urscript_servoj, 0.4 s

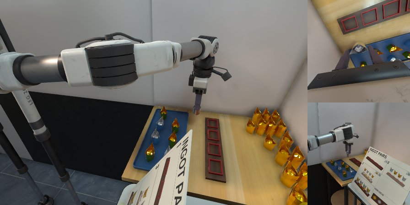R joints 4 98 -100 68 -79 84 68, 792 313 865, -1 0 -100, -9 -100 0, 55. Torso joints 600. Base. Camera 754 -297 1233, -20 83 -53, 98 22 -2
servoj([0.0702, 1.7017, -1.7419, 1.1873, -1.3770, 1.4664, 1.1888])
rq_move(127)
set_torso([0.600])
set_base([0.000, 0.000, 0.0000])

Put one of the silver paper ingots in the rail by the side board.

servoj([-0.1359, 1.6485, -1.7510, 0.6977, -1.3864, 1.5116, 0.8501])
set_base([0.000, 0.000, 0.0001])
